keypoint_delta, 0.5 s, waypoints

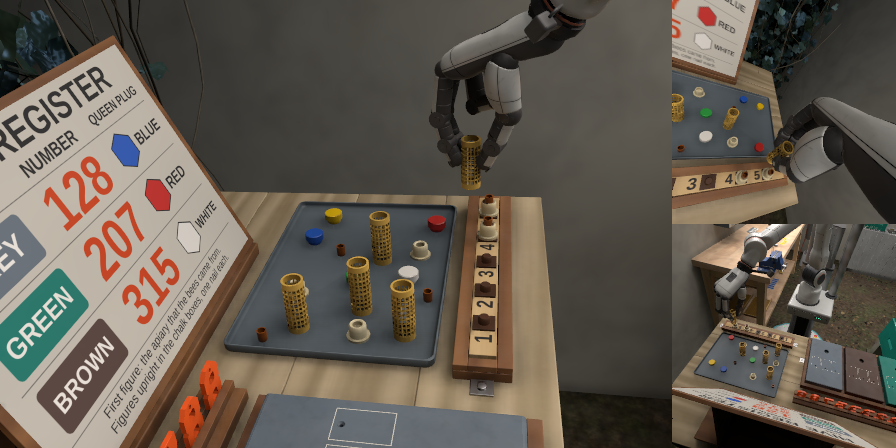R 145 377 812, -5 100 2, -73 -5 68, 14, tips 21 50 176, 34 85 178, 9 85 178, -14 61 80, -31 59 72. Camera 498, -5 50 87, 100 9 0

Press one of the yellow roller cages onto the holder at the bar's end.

R521522501494499509516501492t503528490i497486495m499486494r499500500l501500500
